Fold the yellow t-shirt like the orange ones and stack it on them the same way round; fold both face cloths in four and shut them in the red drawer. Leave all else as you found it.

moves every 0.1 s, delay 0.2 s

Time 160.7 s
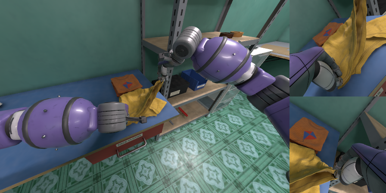C542 R524569357500600500475500597000t516551620i523556626m503550623r488548622e592546297 L479600317498600505516505401005t515461624i521441625m504441625r487443622e410548270 E486541

Lt500494500i500505500m500505500r500506500
Li500505500r500506500
Lt500495500i500505500m500505500
Lt500495499i500506499m500505500
Li500507498m500505500
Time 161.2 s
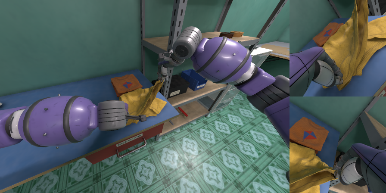C542 R524569357500600500475500597000t516551620i523556626m503550623r488548622e592545297 L478600318498600505516505401000t515457625i521447626m504448625r487452622e410547270 E486541

Lt501489496i499509497m500503498
Lt503472488i498517493m501507496
Lt506458476i497525487m501510493
Lt507457474i496526486m501511493
Lt507461476i495523487m501512493
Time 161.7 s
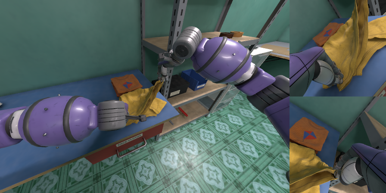C542 R524569357500600500475500597000t516551620i523556626m503550623r488548622e592545297 L478600318498600505516505401000t514455624i523451625m504451625r487453622e410547270 E486541

hold
Lm501513493
hold
hold
Lt508466478i497522488
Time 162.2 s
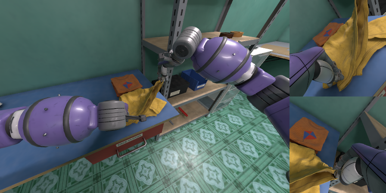C542 R524569357500600500475500597000t516551620i523556626m503550623r488548622e592545297 L478600318498600505516505401000t513448622i521453624m503450625r487453622e410548270 E486541

hold
hold
Li497523487
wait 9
L500496500t508468479i497521488m503512493
L500493499501500500500t506479489i498514493m502508496r500498500
L500491497502500501500t503503499i499498499m501499499r500492500
L500491494503500501500t502510502i500495501m501498500r500495500
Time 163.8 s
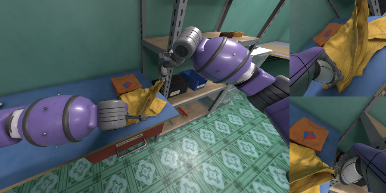C542 R524569357500600500475500597000t516551620i523556626m503550623r488548622e592545297 L478598317498600506516506401000t513448622i521453624m502450625r487453622e410547270 E486541

L500492492502500501500t503516502i501488501m502493500r500492500
L498494490502500501500t503512503i500494501m500498500r500498500
L498497490502500501500t503516504i500489502m501493501r500493500
L499499491502500501500t503522504i500485502m500489501r500491500
L500500495t502527503i501480502m500489500r501489500
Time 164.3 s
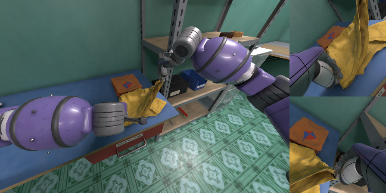C542 R524569357500600500475500597000t516551620i523556626m503550623r488548622e592545297 L478595313496599511516511402000t513456622i521446624m503443625r487442622e409546270 E486541

Lt500516500i500487500m500487500r500490500
Lt500508500m501492500r500492500
hold
Lm500498500r500497500
L501504501502500501500t500501500i500499500
